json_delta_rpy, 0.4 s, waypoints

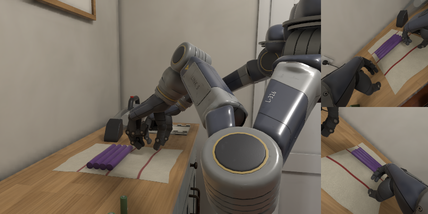R 467 -52 934, 13 4 -99, 98 16 14, 28, tips 15 25 124, 23 68 125, 7 69 125, -10 41 66, -21 39 59. L 432 145 983, 0 -5 -100, -99 13 -1, 29, tips 15 -25 124, 24 -68 126, 7 -69 125, -10 -40 66, -22 -39 60. Base. Camera 240 751 1178, 25 -96 -16, -97 -25 0

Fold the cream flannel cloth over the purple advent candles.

{"right": {"position": {"x": -41.0, "y": -24.3, "z": -5.1}, "rotation": {"roll": -0.2, "pitch": 7.2, "yaw": 3.0}, "grip": 0.30, "thumb": {"thumb_x": -0.1, "thumb_y": 0.1, "thumb_z": 0.0}, "index": {"index_x": -0.1, "index_y": 0.1, "index_z": 0.0}, "middle": {"middle_x": 0.0, "middle_y": -0.8, "middle_z": 0.0}, "ring": {"ring_x": 0.0, "ring_y": 0.0, "ring_z": 0.2}, "little": {"little_x": 0.3, "little_y": 0.0, "little_z": 0.0}}, "left": {"position": {"x": -15.2, "y": -42.1, "z": -37.7}, "rotation": {"roll": 1.0, "pitch": -0.7, "yaw": -3.6}, "thumb": {"thumb_x": 0.2, "thumb_y": -0.1, "thumb_z": 0.5}, "index": {"index_x": 0.0, "index_y": -0.2, "index_z": 0.0}, "middle": {"middle_x": 0.0, "middle_y": -0.1, "middle_z": 0.0}, "ring": {"ring_x": -0.1, "ring_y": -0.3, "ring_z": 0.1}, "little": {"little_x": 0.2, "little_y": -0.1, "little_z": 0.0}}}
